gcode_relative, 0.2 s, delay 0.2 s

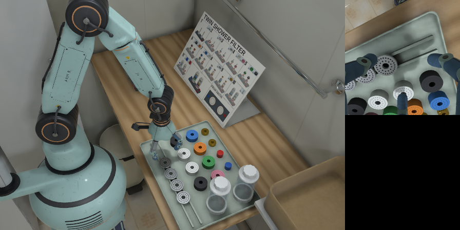R -81 -319 917, 1 -1 -100, 66 -75 1, 83, tips 0 -49 147, 43 25 147, -43 25 147. Base. Camera -811 -107 1950, 63 -22 -75, -32 -95 1

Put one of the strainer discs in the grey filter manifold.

G91 G1 X-6.9 Y-0.2 Z-2.8 A0.0 B0.0 C0.0 S83.1
